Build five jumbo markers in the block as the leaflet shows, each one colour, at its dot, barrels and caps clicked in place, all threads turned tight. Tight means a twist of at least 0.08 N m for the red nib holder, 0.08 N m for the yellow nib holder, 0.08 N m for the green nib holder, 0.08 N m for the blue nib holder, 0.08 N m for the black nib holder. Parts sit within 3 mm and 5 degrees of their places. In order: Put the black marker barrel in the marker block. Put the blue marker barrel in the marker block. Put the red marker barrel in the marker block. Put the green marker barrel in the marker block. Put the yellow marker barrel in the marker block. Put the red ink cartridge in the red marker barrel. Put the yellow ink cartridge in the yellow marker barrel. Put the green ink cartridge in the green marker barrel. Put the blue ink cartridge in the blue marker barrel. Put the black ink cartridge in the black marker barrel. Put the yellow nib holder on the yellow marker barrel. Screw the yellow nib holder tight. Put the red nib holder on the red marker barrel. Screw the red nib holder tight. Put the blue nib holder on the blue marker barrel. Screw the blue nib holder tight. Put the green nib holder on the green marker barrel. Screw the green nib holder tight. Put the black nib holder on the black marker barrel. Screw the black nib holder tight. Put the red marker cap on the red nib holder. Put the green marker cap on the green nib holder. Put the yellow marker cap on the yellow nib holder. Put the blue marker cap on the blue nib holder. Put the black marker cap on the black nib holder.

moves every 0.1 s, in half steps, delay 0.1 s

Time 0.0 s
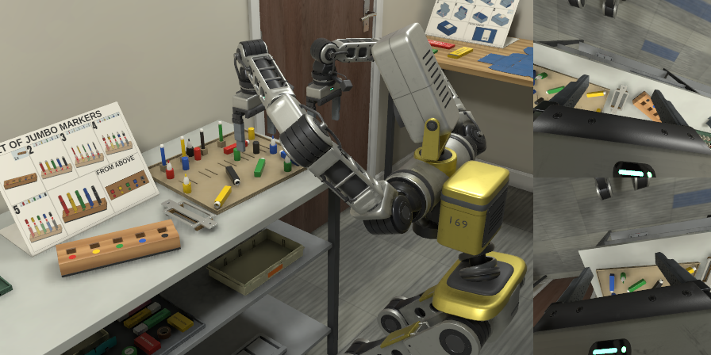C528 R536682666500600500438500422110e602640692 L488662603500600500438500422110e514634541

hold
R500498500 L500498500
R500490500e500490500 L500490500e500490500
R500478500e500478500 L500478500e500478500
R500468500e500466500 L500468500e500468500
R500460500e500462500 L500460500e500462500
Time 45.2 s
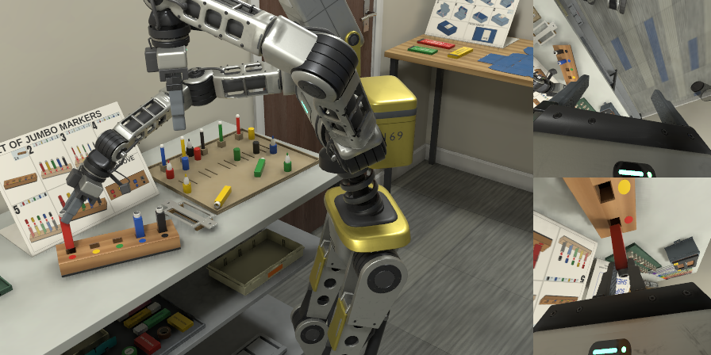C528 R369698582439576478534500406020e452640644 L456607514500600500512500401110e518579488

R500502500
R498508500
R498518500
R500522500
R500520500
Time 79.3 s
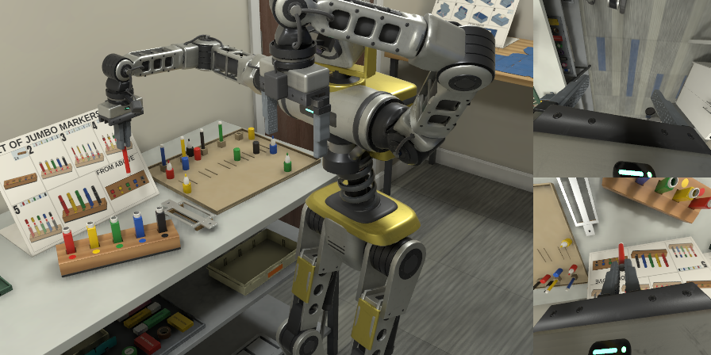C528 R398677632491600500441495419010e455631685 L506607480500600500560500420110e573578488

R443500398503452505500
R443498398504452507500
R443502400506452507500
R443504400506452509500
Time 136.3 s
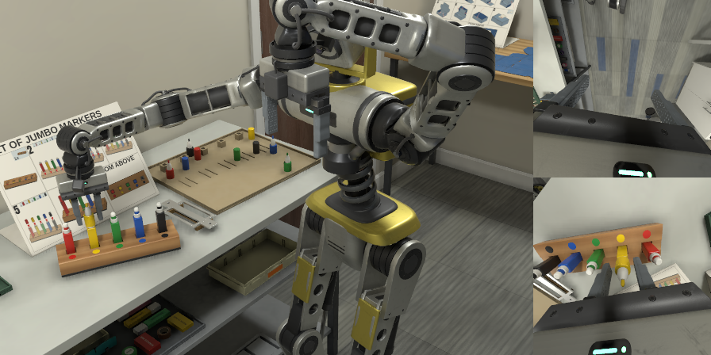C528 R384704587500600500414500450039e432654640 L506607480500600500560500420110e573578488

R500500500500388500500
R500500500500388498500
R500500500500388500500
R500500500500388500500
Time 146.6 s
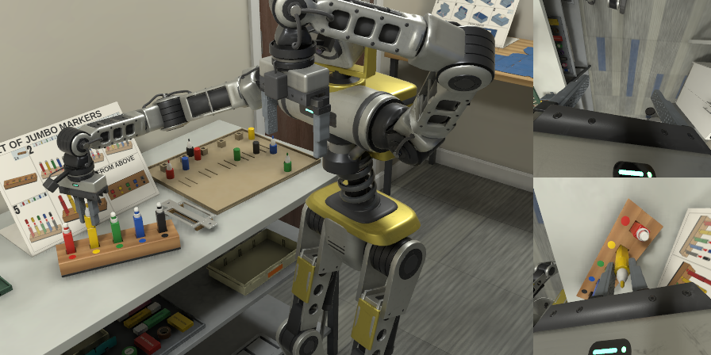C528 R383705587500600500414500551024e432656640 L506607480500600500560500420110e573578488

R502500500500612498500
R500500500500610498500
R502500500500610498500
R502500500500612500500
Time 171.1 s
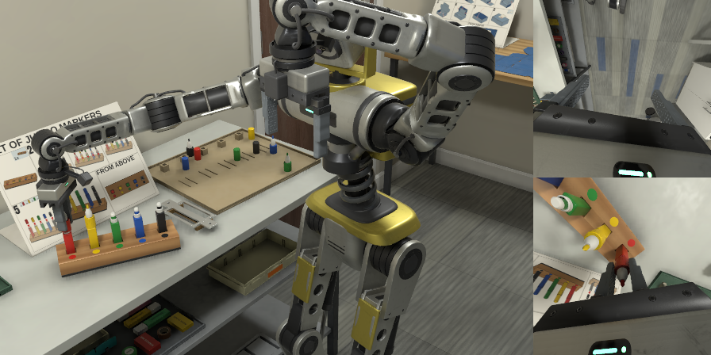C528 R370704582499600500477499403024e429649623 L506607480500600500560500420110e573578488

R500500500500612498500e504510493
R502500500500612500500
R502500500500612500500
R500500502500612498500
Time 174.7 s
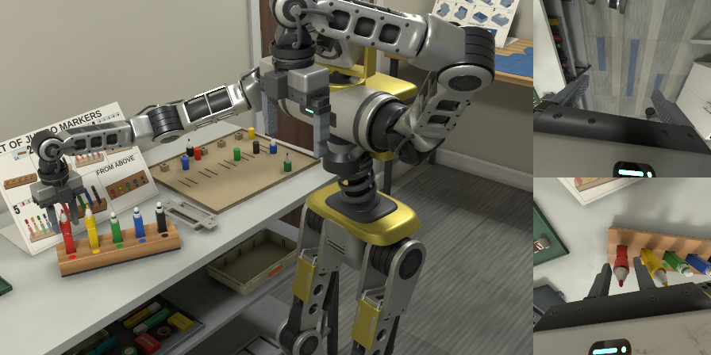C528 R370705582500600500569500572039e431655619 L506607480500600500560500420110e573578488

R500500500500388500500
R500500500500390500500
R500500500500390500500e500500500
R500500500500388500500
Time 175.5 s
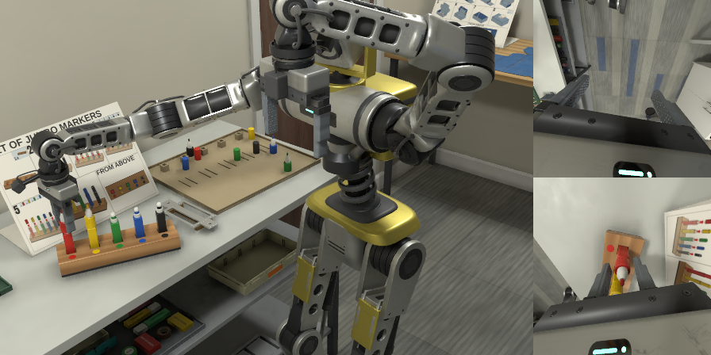C528 R370705582500600500423500563039e430653621 L506607480500600500560500420110e573578488

R500498500500388500500
R500500500500388500500
R500500500500388500500
R500500500500388500500
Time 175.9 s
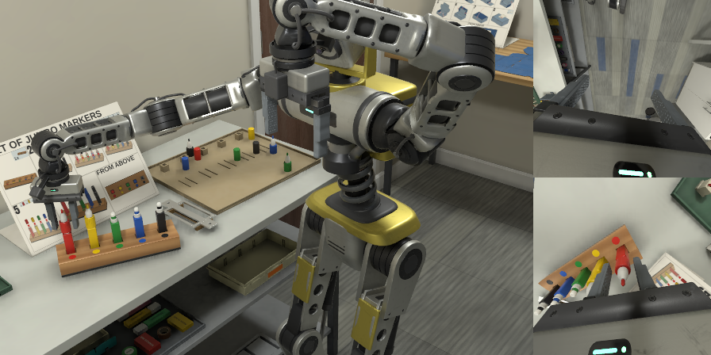C528 R370705582500600500401500487039e430651622 L506607480500600500560500420110e573578488

R500500500500390500500
R500500500500390500500
R500500500500388500500
R500500500500388500500e497500497
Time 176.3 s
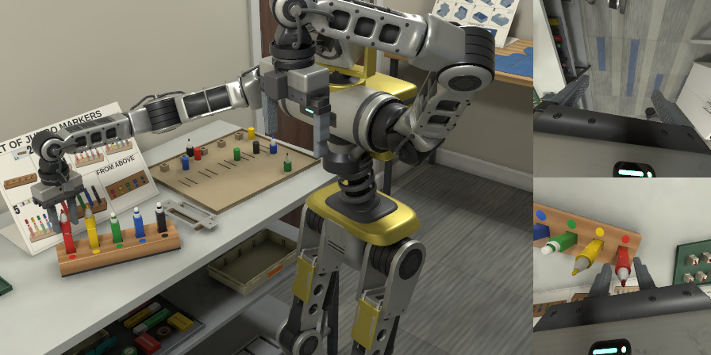C528 R370705582499600500442500418039e430650623 L506607480500600500560500420110e573578488

R500500500500388500500
R502500500500388500500
R500500500500396500500
R500500500500434500500
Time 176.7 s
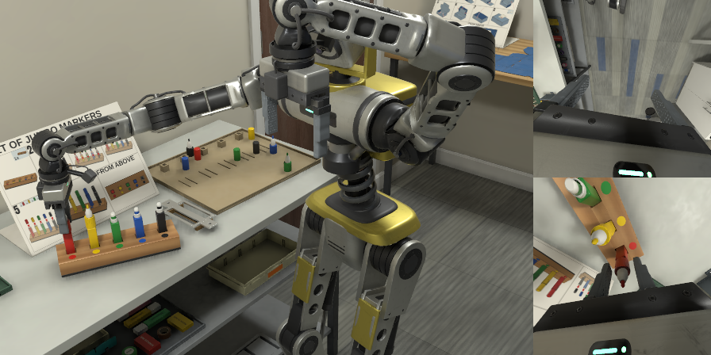C528 R370704582499600500520500402039e429650623 L506607480500600500560500420110e573578488

hold
hold
R500500500500500500480
hold
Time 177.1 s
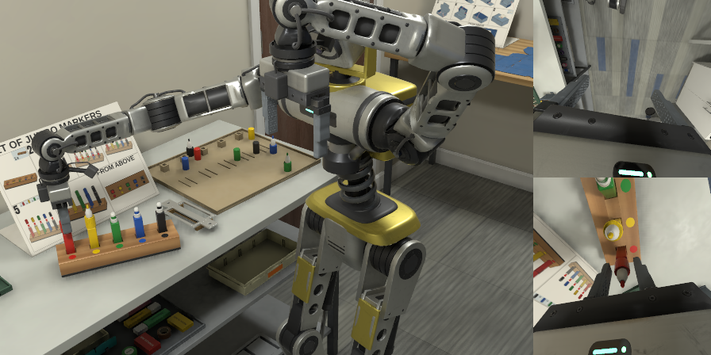C528 R370705582500600499539500408037e429649623 L506607480500600500560500420110e573578488

hold
hold
R500500500500500500494
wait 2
R500500500500546500500
R500500500500592500500
R500500500500610500500
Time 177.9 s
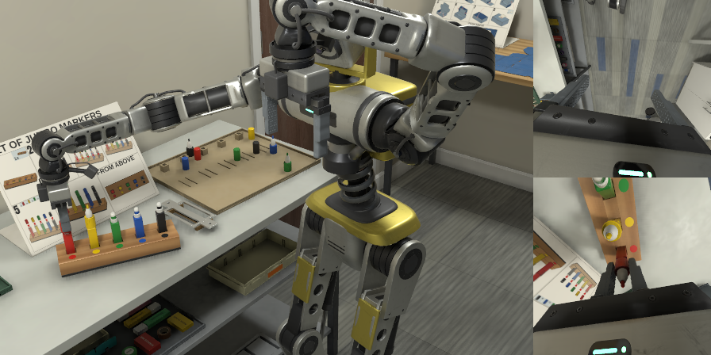C528 R370705582500600499527500404024e429649623 L506607480500600500560500420110e573578488

R500500500500612498500
R500500500500612498500
R500500500500612500500
R500500502500612500500e503514495
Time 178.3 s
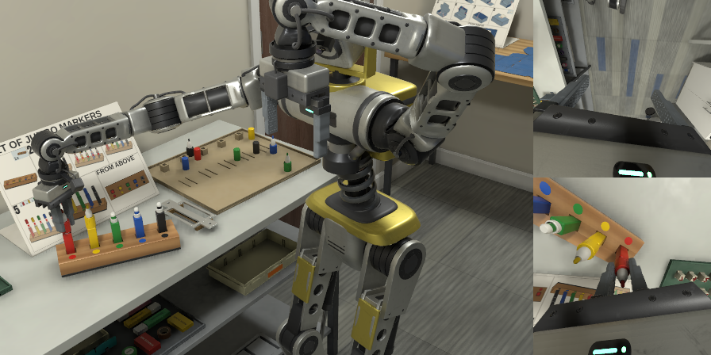C528 R370705582500600500448499414024e430650622 L506607480500600500560500420110e573578488

R500500502500610498500
R502500500500610498500
R502502500500612500500
R502502500500612500500
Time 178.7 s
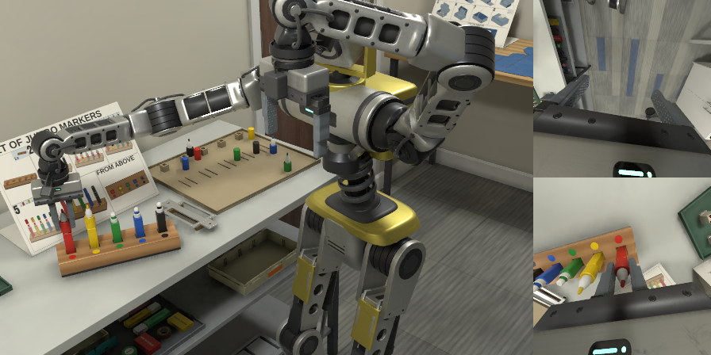C528 R370705582500600500402500479024e430652622 L506607480500600500560500420110e573578488

R502502500500612498500
R502502500500612498500
R502502500500612498500
R502502500500610498500
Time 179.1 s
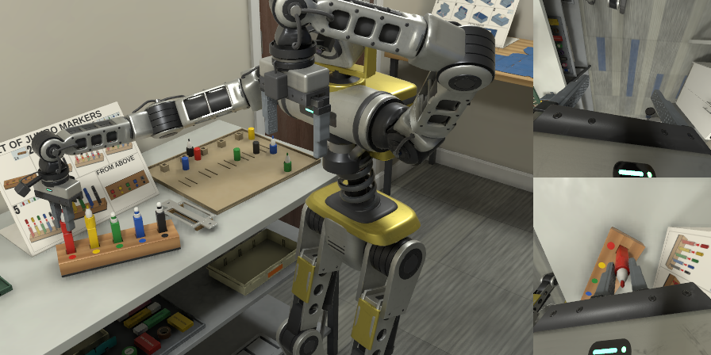C528 R370705582499600500419499558024e430653621 L506607480500600500560500420110e573578488

R502502500500610498500
R502502500500612498500
R502502500500612498500
R502502500500612498500
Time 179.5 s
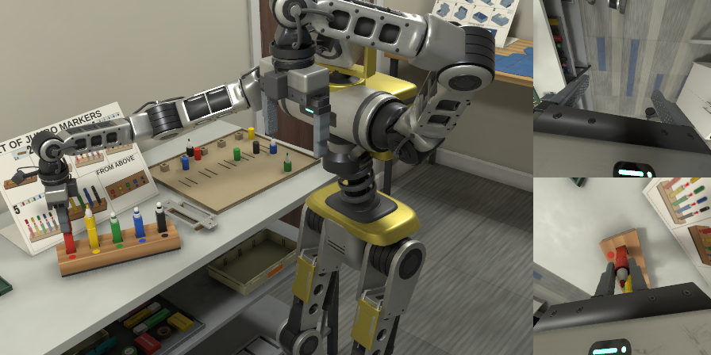C528 R370705582500600500487500599024e431653620 L506607480500600500560500420110e573578488

R502502500500612500500
R502502500500612500500e502512493
R502502500500612498500
R501502498500612498500
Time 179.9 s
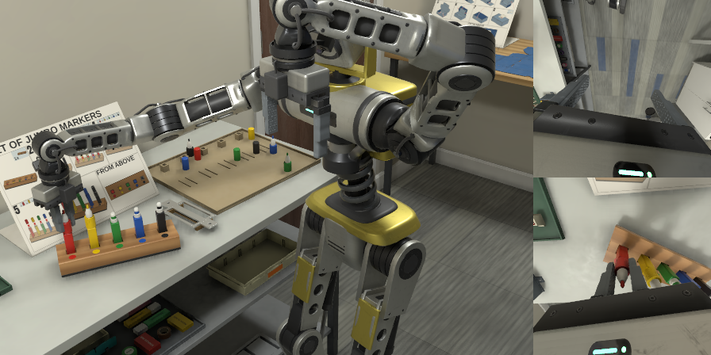C528 R370705582500600500564500577024e431655620 L506607480500600500560500420110e573578488

R502502500500610500500
R502502500500610500500
R500502500500612498500
R500502500500612498500
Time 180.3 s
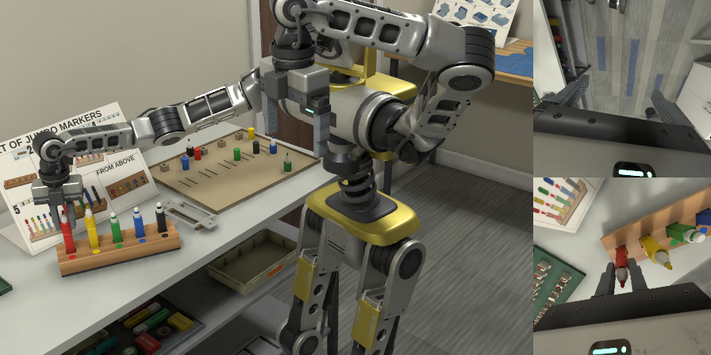C528 R370705582499600500600501506024e432657619 L506607480500600500560500420110e573578488

R500502500500604498515
R502502500500566498500
hold
R500500500500504500500
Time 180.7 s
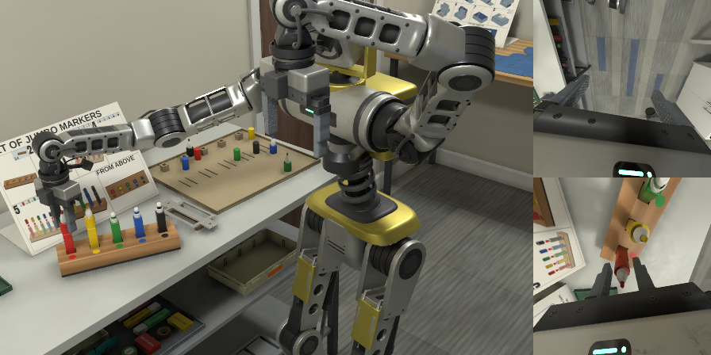C528 R370705582500600500581500441039e432657618 L506607480500600500560500420110e573578488

R498498500500494500500e503502495
R498498500500460500500
R500500500500422500500
R500500500500404500500
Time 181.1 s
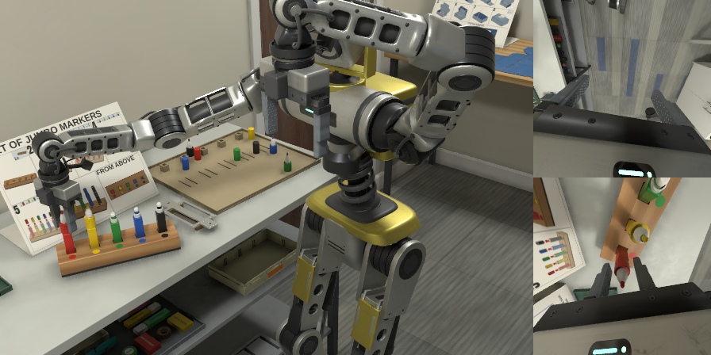C528 R370705582500600500586499449039e432657617 L506607480500600500560500420110e573578488

R500500500500400500500
R500500500498402500500
R500498500498402500500
R500498500500400500500
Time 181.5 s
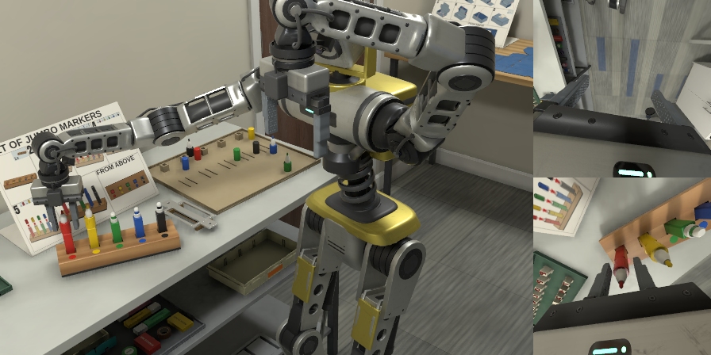C528 R370705582500600500598500518039e432656618 L506607480500600500560500420110e573578488

R500500500500400502500
R500500500500402500500
R500500500500402500500
R500500500500402500500
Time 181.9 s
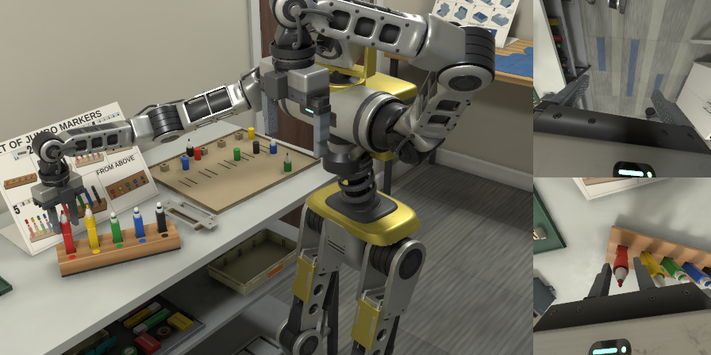C528 R370705582500600500561500579039e431655620 L506607480500600500560500420110e573578488

R500500500500402500500
R500500500500402500500e500500500
R500500500500400500500
R500502500500400500500
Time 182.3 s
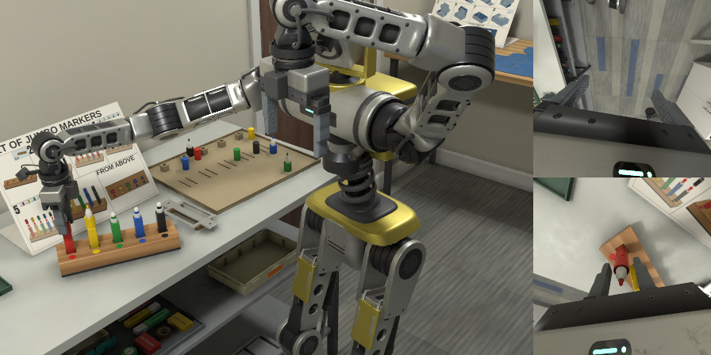C528 R370705582500600500493500600039e431654620 L506607480500600500560500420110e573578488

R498500500498408500500
R500500500500442500500
hold
R500500500
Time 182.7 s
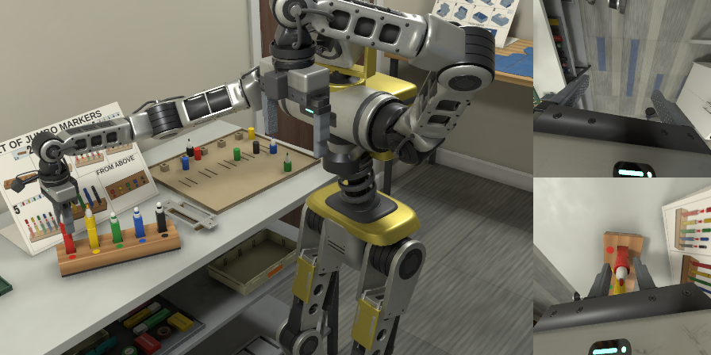C528 R370705582500600500436500577039e430653621 L506607480500600500560500420110e573578488

R500500500500500500461
hold
hold
hold
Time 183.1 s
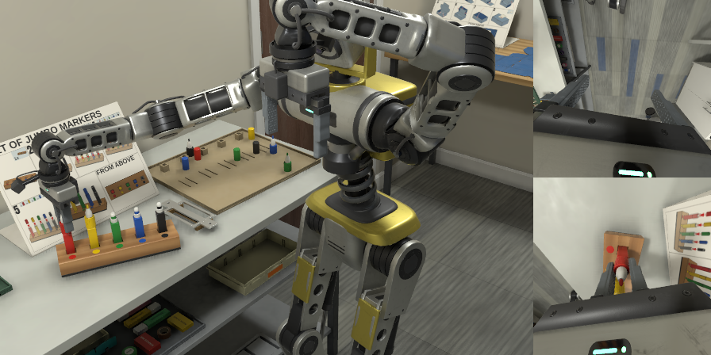C528 R370705582500600500435500576024e430653621 L506607480500600500560500420110e573578488

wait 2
R500500500500544500500
R500500500500590500500
R500500500500608500500
R500500500500608500500
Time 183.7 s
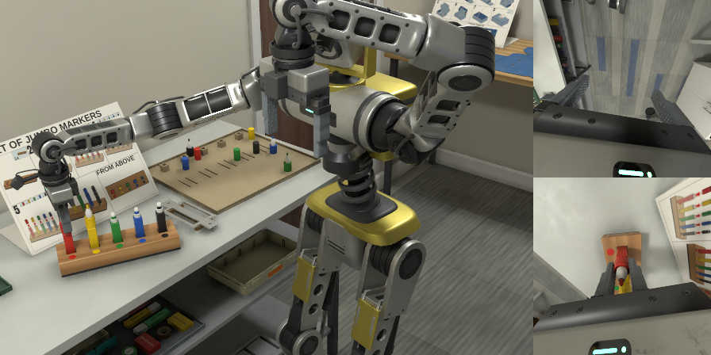C528 R370705582500600500462500593024e431653621 L506607480500600500560500420110e573578488

R500500502500608500500
R500500502500608500500e503510495
R500500502500608498500
R502500500500608498500
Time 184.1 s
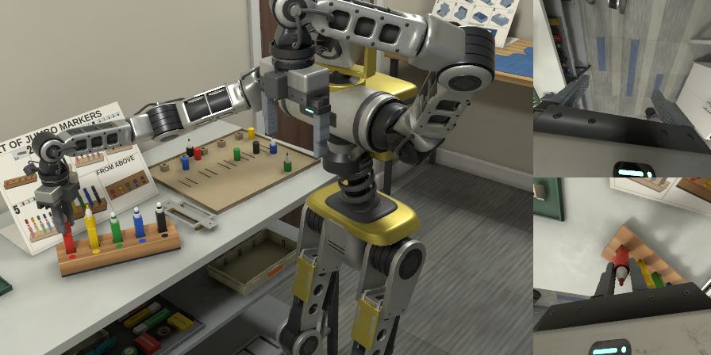C528 R370705582500600500540501592024e431655620 L506607480500600500560500420110e573578488

R502500500501608498500
R502500500501608498500
R502502500500608498500
R502502500500608498500
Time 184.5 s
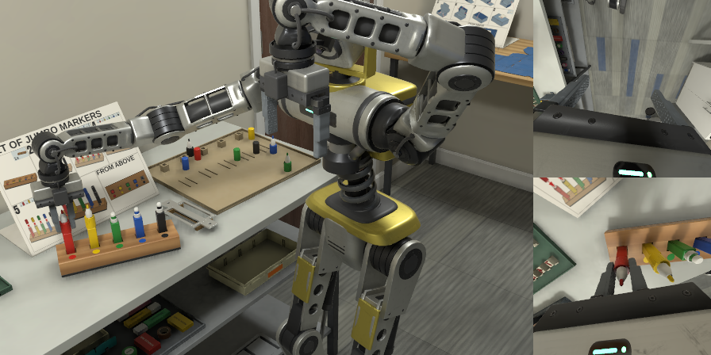C528 R369705582500600500594500535024e431656619 L506607480500600500560500420110e573578488

R502502500500600498500e505510488
R502500501500590498500
R502502501500576500500
R502502501500562498500
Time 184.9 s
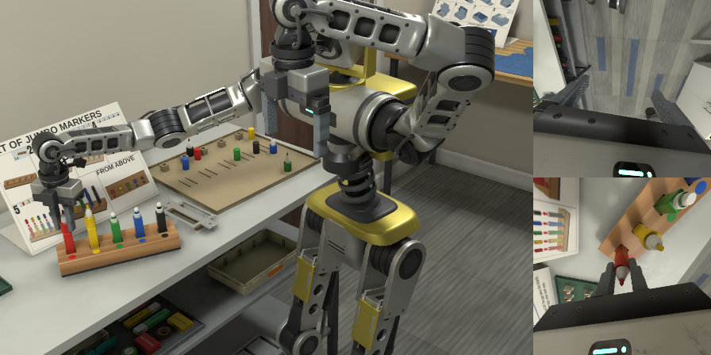C528 R369705581499600499594500465025e432658618 L506607479500600500560500420110e573578488

R502502501500536498500
hold
hold
R502502500500490500500
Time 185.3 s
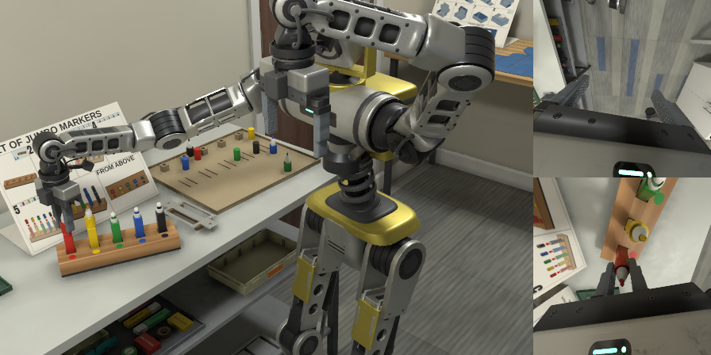C528 R370705582500600499580500440024e432658617 L506607480500600500560500420110e573578488

R502502500500480500500
R502500500500484498500
R500500500500492498516
hold
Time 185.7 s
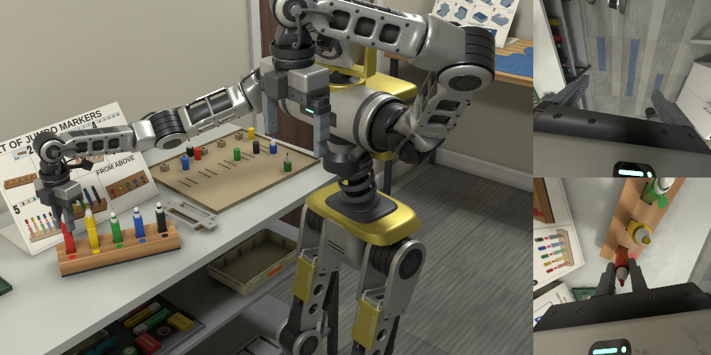C528 R370705582499600499585500447024e432658618 L506607480500600500560500420110e573578488

hold
hold
R500496500
R500476500
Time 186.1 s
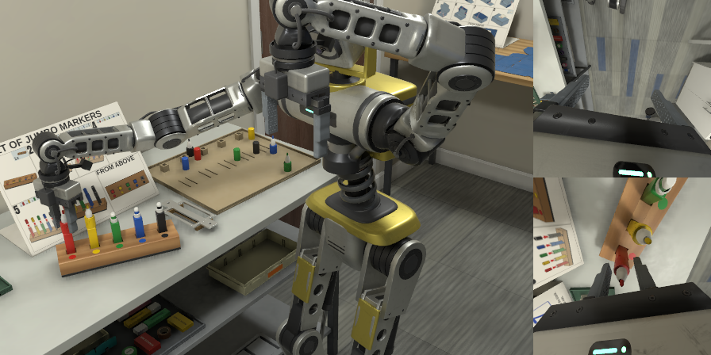C528 R370706582500600499585500448040e432658617 L506607480500600500560500420110e573578488

R502452501
R509430504
R518418506
R533422511
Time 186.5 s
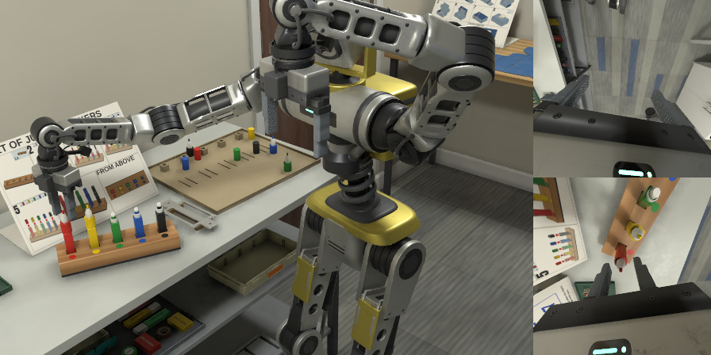C528 R371694582500600499586500448040e431656619 L506607480500600500560500420110e573578488

R547436517
R547456517e499502548
R536470514e496484550
R520486507e494484528
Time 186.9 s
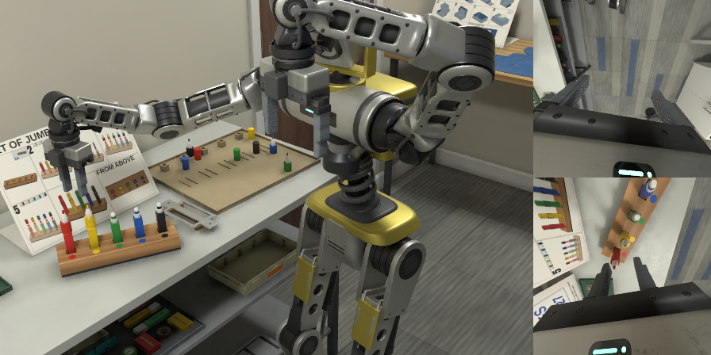C528 R380682585499600499586500448040e431656627 L506607480500600500560500420110e573578488

Re498494509
hold
hold
hold
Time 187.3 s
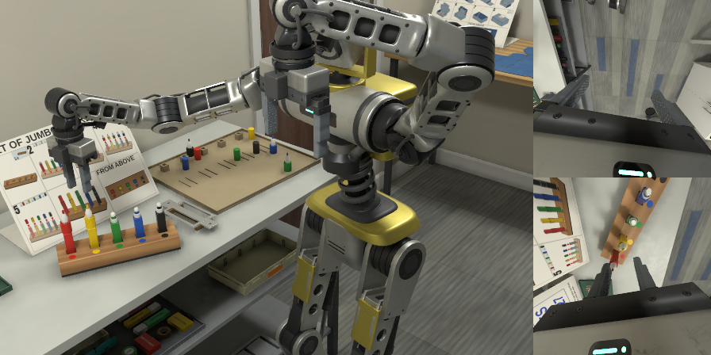C528 R382681586500600499586500448040e430654631 L506607479500600500560500420110e573578488

hold
B500500496
B500500486
B500500472
R501500504 L499500502 B500500457
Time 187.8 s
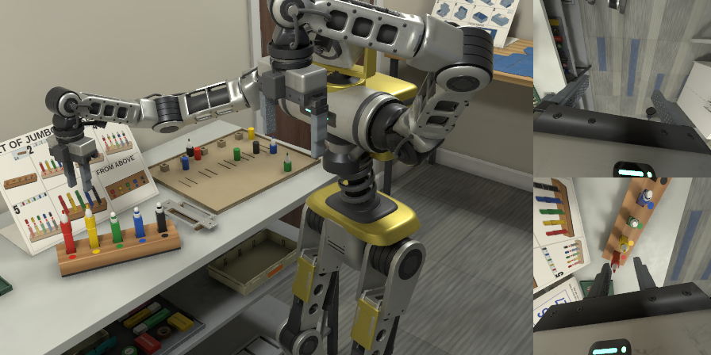C528 R382680588500600499585500447040e431654633 L504607480500600500558500419110e571578487

R501500504500502500500 L497500503 B500500445
B500500436
R499502502 B500500430
B500500426
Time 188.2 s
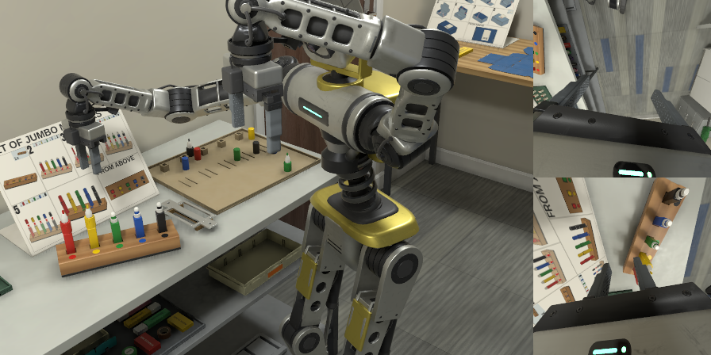C528 R383680614500600499575500434040e439654650 L487607488500600500545500411110e555578485

R500500502 B500500426
B500500430
B500500438
B500500447
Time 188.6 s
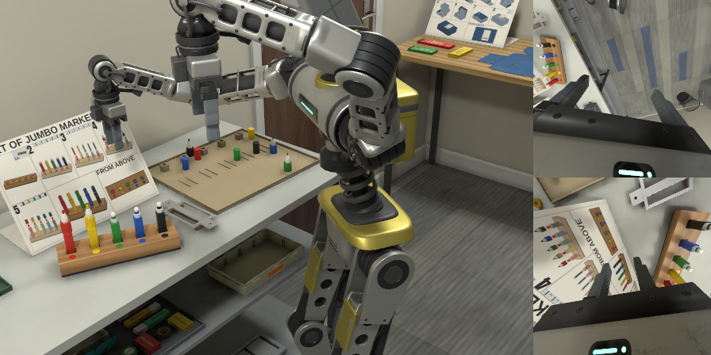C528 R392681649500600499559500419040e455654672 L467607503500600500525500403110e532578485

R500500498 B500500459
R499500496 B500500473
L501500498 B500500488
R499500496 L501500496
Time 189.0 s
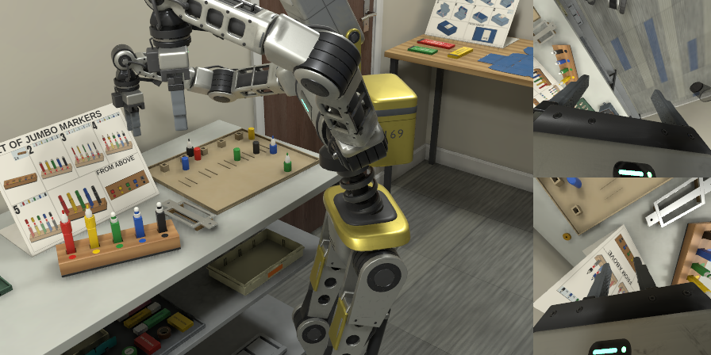C528 R401681668500600499548499412040e466654683 L456607514500600500512500401110e518578488

hold
hold
hold
R522504515500494500503
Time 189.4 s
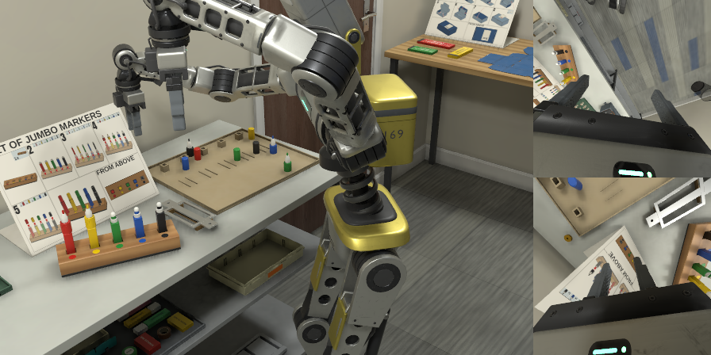C528 R401681667500600499548500412040e466654683 L456607514500600500512500401110e518578488

R548508530500484500500e541508552
R568512545500464500500e566498579
R580514551500446500500e581478592
R585516554500438500500e592460591
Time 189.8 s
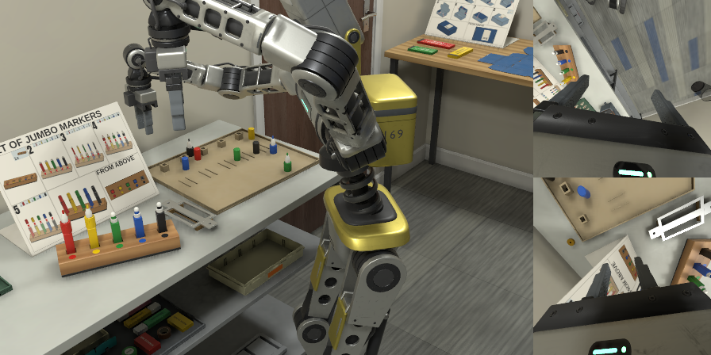C528 R410682673499600500559500419043e474655693 L456607514500600500512500401110e518578488

R587518553500434500500e597458580
R589518553500432498500
R587518553500432498500
R585516556500434498500
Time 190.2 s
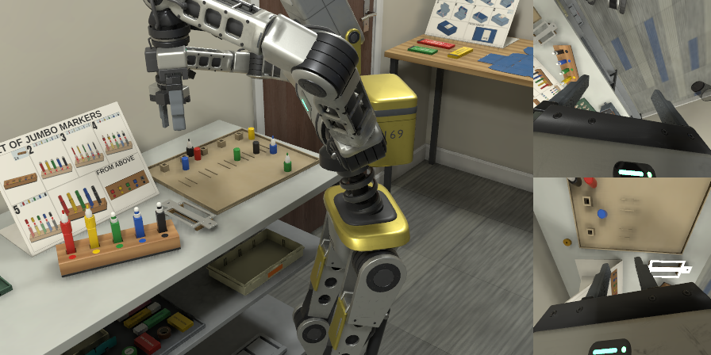C528 R428686685499600500590501456043e495646710 L456607514500600500512500401110e518578488

R587516555500434500500
R587516553500432500500
R585516554500432498500
R585516554500432498500
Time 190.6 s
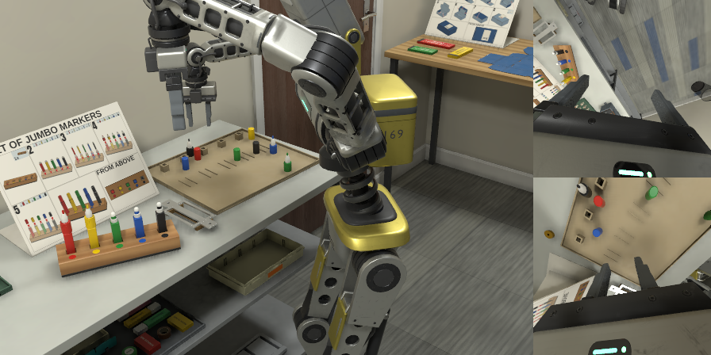C528 R447690696499600500600501504043e516629717 L456607514500600500512500401110e518578488

R585518554500432500500
R585520554500434500500
R585520554500434500500
R585520554500432500500
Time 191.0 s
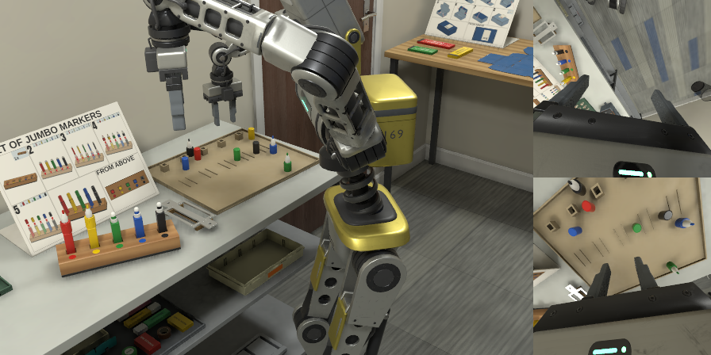C528 R465694708500600500586500551043e532611715 L456607514500600500512500401110e518578488

R585522554500432500500
R583524554500432498500
R583526554500432498500e548494485
R580532551500438500500e544502487
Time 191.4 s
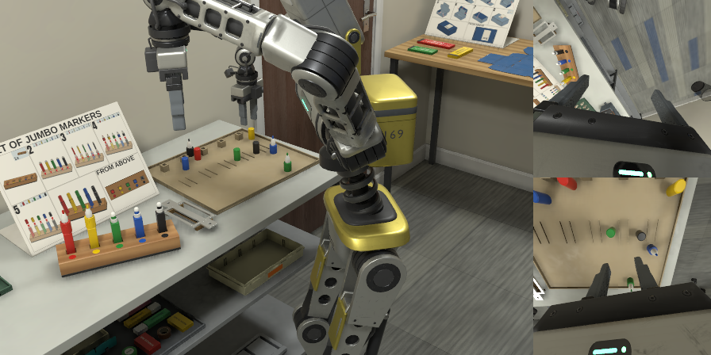C528 R483699719500600500552500586043e543604710 L456607514500600500512500401110e518578488

R575536546500448500500e537506491
R553536535502466500500
R531534519502482500500
R513520509
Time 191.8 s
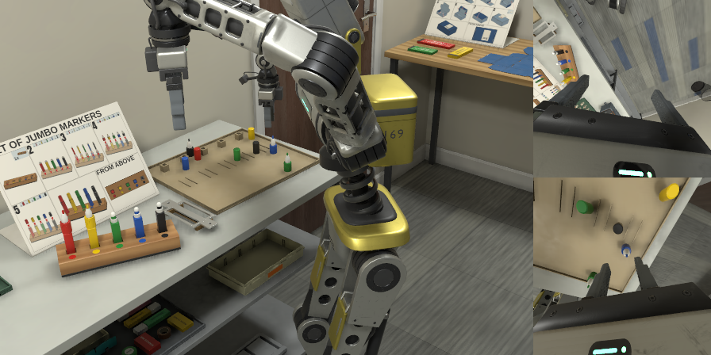C528 R498706729500600500517500599043e551606708 L456607514500600500512500401110e518578488

R503506503
hold
hold
R498522499
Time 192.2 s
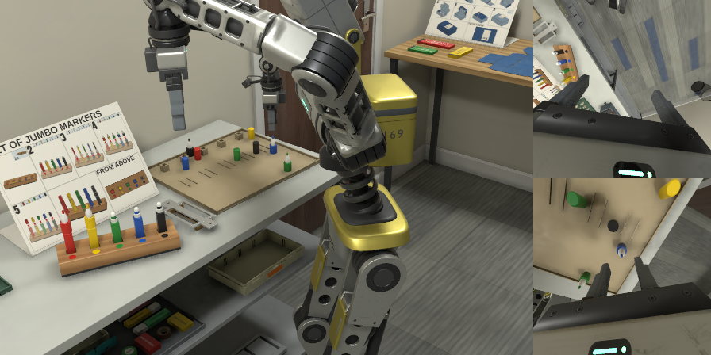C528 R500708730500600500514500599043e550606709 L456607514500600500512500401110e518578488

R498546499
R498560500
R498562500
R498556500
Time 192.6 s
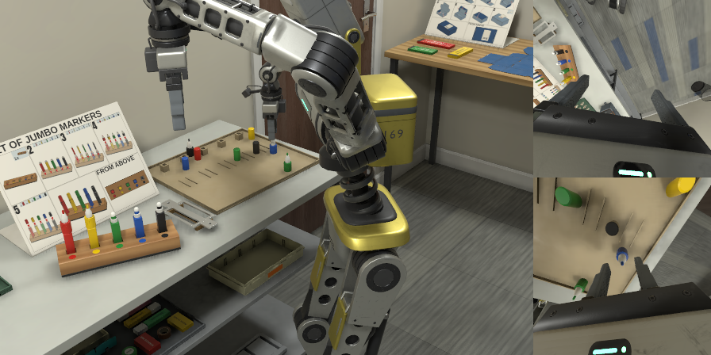C528 R500718730500600500514500599043e546610711 L456607514500600500512500401110e518578488

R500546500
R502534500
R500524500
R500512500500500500500
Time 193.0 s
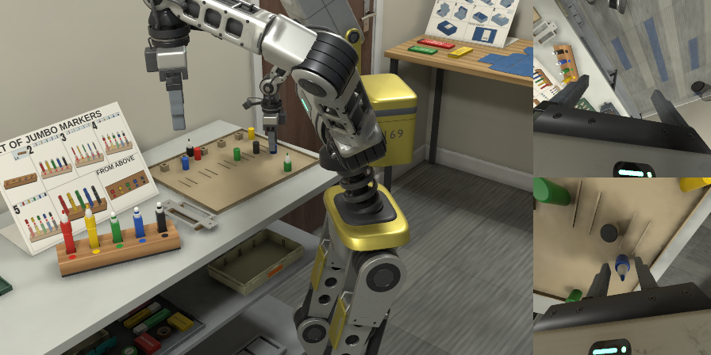C528 R500727730500600500514500599043e540614714 L456607514500600500512500401110e518578488

R500504500
hold
R500500500500500500460
R500500500500500500460
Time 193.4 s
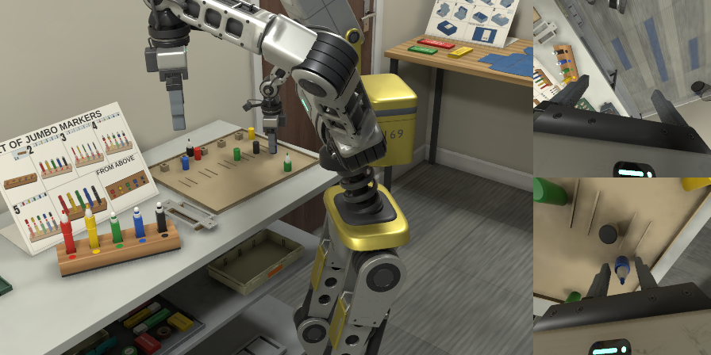C528 R499728730500600500514500599041e539615715 L456607514500600500512500401110e518578488

R500500500500500500474
hold
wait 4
R494476493500498500500e517492494
R488452482500494500500
